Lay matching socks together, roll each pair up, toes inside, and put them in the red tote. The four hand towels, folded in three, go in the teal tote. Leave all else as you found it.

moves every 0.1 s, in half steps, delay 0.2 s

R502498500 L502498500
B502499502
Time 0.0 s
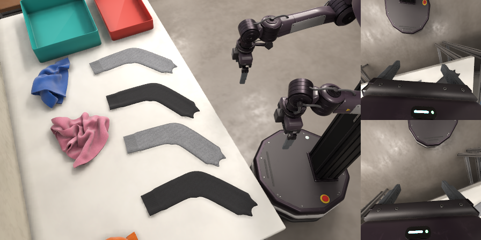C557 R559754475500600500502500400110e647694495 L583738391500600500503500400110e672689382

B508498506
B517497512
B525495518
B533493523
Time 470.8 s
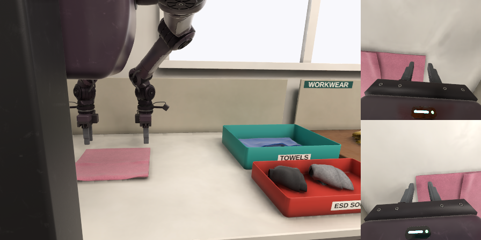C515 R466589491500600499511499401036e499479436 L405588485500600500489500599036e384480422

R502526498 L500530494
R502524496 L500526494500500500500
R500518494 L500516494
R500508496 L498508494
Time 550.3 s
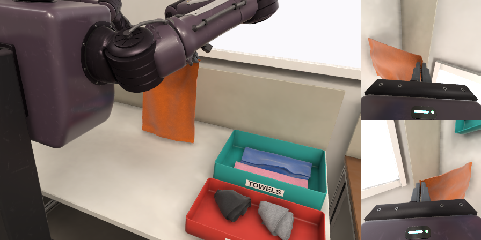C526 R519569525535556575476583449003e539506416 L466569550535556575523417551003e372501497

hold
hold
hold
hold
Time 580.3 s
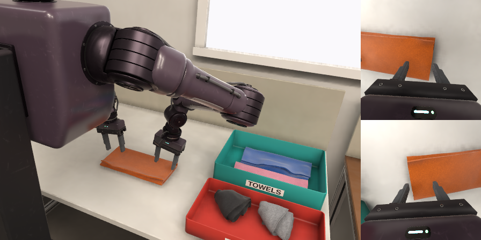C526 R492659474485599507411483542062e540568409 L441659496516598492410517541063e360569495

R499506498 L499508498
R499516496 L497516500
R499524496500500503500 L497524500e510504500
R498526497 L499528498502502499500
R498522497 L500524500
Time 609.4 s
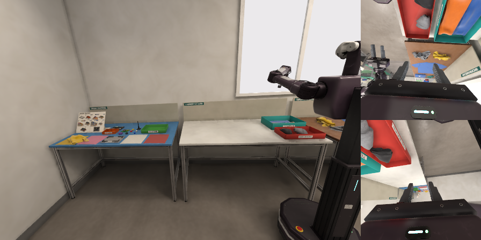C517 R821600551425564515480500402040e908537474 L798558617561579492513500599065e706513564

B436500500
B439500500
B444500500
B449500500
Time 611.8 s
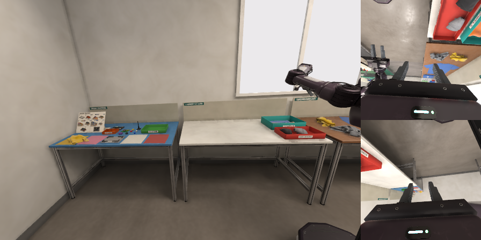C517 R816600494425564515480500402040e902537417 L792559561561579492513500599065e701513507

B502522500
B503527500
B503531500
B504535500
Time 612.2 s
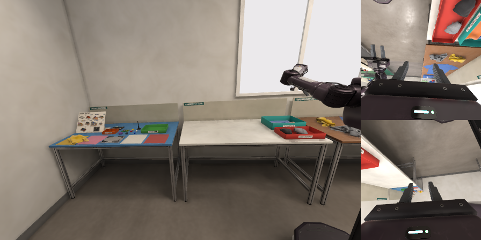C517 R806600496425564515480500402040e895537419 L783559562561579492513500599065e693513508

B504539500
B504543500
B505547501
B506551501
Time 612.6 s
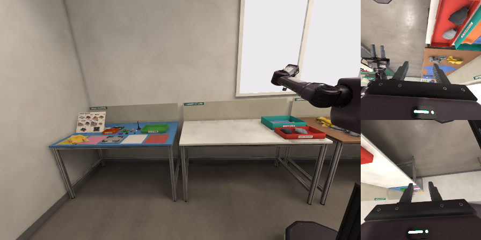C517 R788600499425564515480500402040e875537422 L765559566561579492513500599065e673513512

L495498497 B506554500
B506557500
B506559500
B506562500
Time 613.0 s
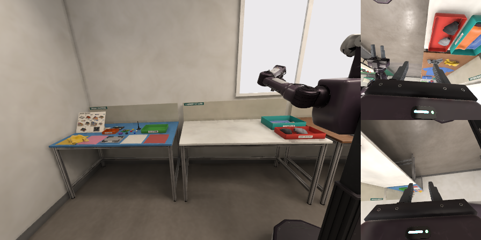C517 R768600503425564515481500402040e858537426 L744559570561579492513500599065e656513516

B506564500
B507566501
B507568501
B507569500
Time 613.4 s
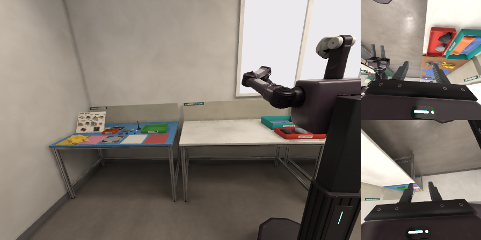C517 R741600509425564515481500402040e831537431 L717558575561579492513500599065e629513521

B507571500
B508571500
B508571500
B507572500
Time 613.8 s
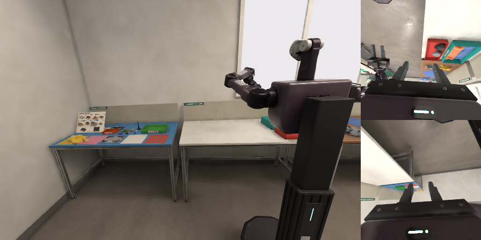C517 R710600515425564515481500402040e801537437 L686558581561579492513500599065e599513527

B507572501
B508571501
B508570500
B507569500
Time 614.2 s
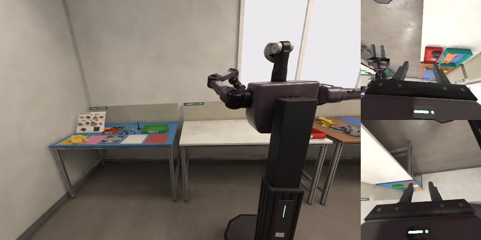C517 R678600521425564515481500402040e769537443 L655558587561579492513500599065e567513533

B507568500
B507566500
B506564500
B506562501
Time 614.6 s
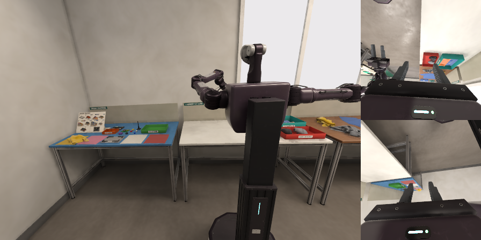C517 R648600527425564515481500402040e739537449 L624558593561579492513500599065e537513539

B506559501
B506556500
B506553500
B505550500
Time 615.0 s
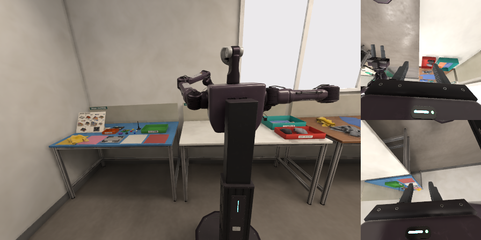C517 R621600532425564515481500402040e712537455 L597558598561579492512500599065e510513544

B505546500
B504543500
B504539500
B504535500
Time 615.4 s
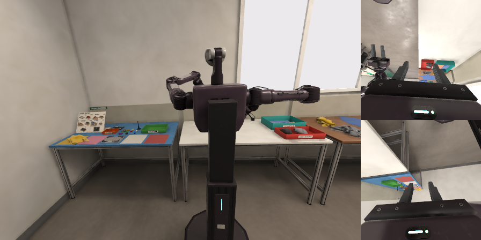C517 R600600536425565515481500402040e690537459 L576558603561579492512500599065e488513548

B503530500
B503526500
B502521500
B502517500
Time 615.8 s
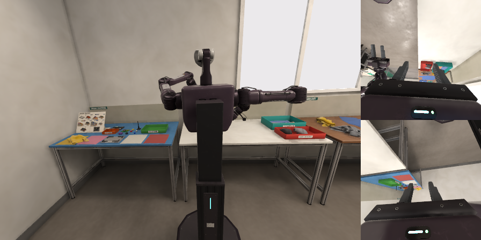C517 R585600539425565514481500402040e674537462 L561558605561579492512500599065e472513551

B501512500
B501507500
B500503500
B500503500
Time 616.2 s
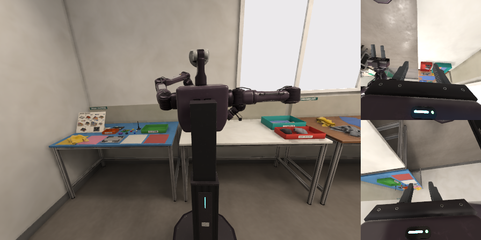C517 R579600540425565515481500402040e666537463 L555558607561579492512500599065e464513552

B501506500
B501511500
B502517500
B502521500
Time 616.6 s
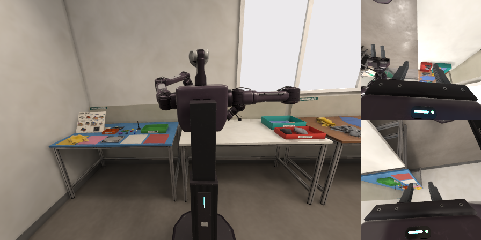C517 R578600540425564515481500402040e665537464 L554558607561579492513500599065e462513553

B503525500
B503530501
B503534500
B504538500
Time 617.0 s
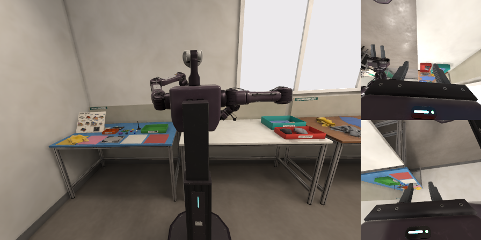C517 R567600542425564514481500402040e656537466 L543558609561579493512500599065e453513554

B505542500
B505546500
B505549500
B505552500
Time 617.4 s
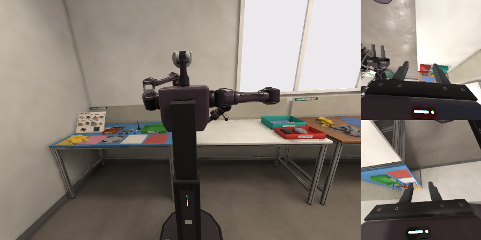C517 R550600546425564515481500402040e640537469 L526558612561579493512500599065e437513558

B505556500
B506559500
B507561501
B507563501
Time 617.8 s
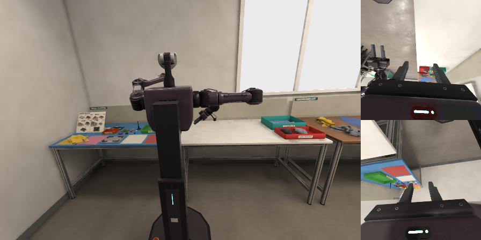C517 R526600550425564515481500402040e617537473 L503558616561579492512500599065e414513562

B507565500
B507567500
B507569500
B507570500
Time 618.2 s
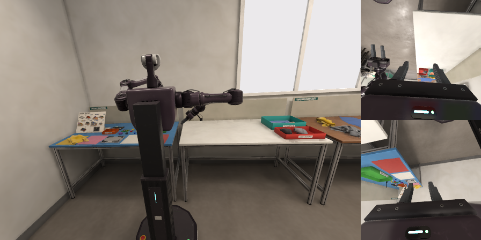C517 R498600556425564514481500402040e589537479 L474559622561579493512500599065e387513567

B507571500
B507571501
B507571501
B508572500
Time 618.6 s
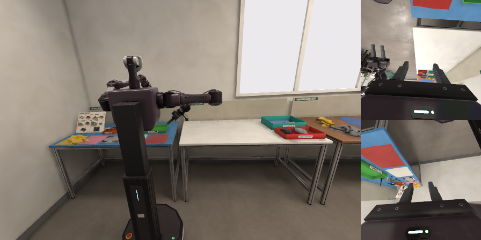C517 R467600561425564514481500402040e559537484 L443558628561579493512500599065e356513573

B508571500
B507570500
B507569500
B507568500
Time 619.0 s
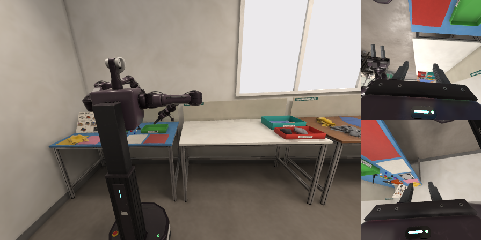C517 R436600567425564514481500402040e527537490 L412558634561579493512500599065e325513579

B507567500
B506565500
B506562500
B506560501
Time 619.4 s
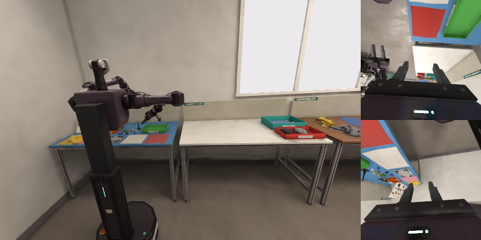C517 R406600573425564514481500402040e497537496 L382558639561579493512500599065e295513584

B506557500
B506554500
B506551500
B505548500
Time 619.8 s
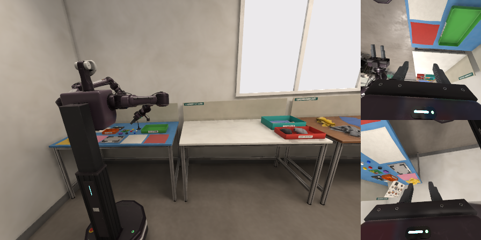C517 R380600578425565514481500402040e471537501 L356558644561579493512500599065e268513589

B504544500
B504540500
B504536500
B503532500
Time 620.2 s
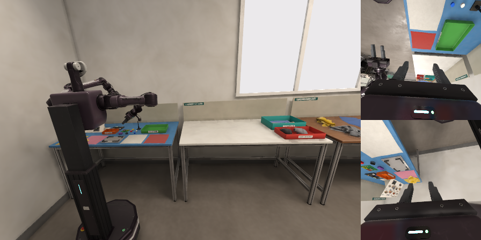C517 R358600582425565514481500402040e446537506 L333558648561579493512500599065e243513594

B503528500
B503523500
B502518500
B501514500
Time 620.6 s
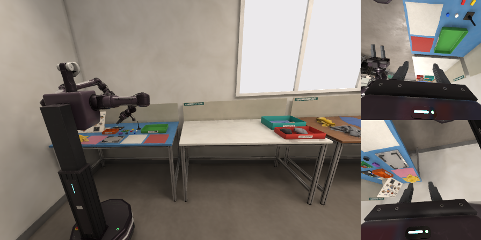C517 R346600584425565514481500402040e435537508 L322558650561579493512500599065e233513596

B501510500
hold
hold
hold
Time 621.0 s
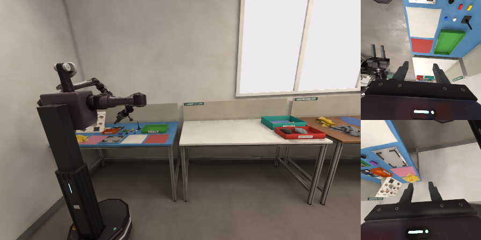C517 R341600585425565514481500402040e429537509 L317558651561579493512500599065e226513597

hold
hold
hold
L491500496500500500476
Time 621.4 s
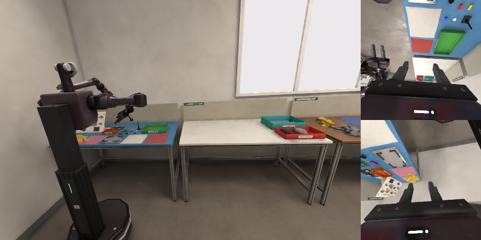C517 R342600585425564514481500402040e429537509 L318558651561579493512500599065e226513597

L476504496501500502500
L455508496502500506500
L431516497501500510500
L412524496502500514500
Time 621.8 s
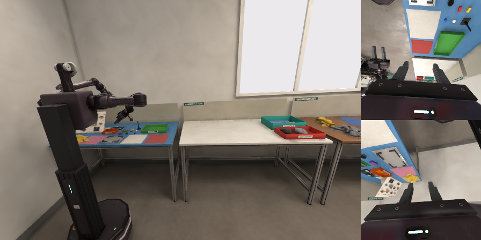C517 R341600585425564514481500402040e429537509 L314559651560580493512500599065e225513597

L403528496502500514500e462486482
L403528496502500514500e462480477
L405532495502500516500e467486480
L409534494502500516500e472486481
